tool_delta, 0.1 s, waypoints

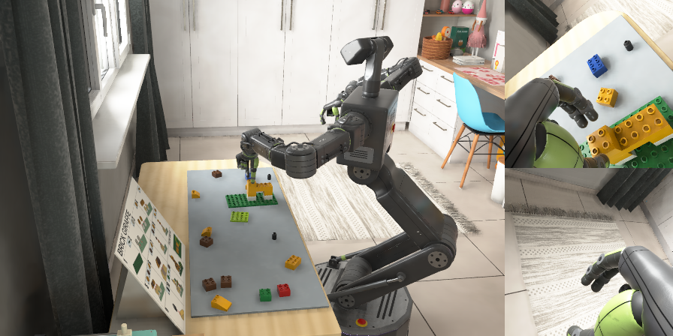R 406 820 2447, -1 100 -2, -80 0 60, 50, tips 15 14 124, 24 79 125, 6 79 126, -10 40 66, -21 39 60. L 7 804 1739, 1 100 0, 18 0 -98, 39, tips 15 -19 124, 24 -73 126, 6 -73 125, -10 -43 57, -22 -41 52. Base. Camera 911, 1 40 92, 100 -1 0

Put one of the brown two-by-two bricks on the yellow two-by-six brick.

R499500500501501500499t499500500i500499500m500500500r500500500l500500500 L471434472500499487510t500504500i500495500m500494500r500503506l501502505 B500500500
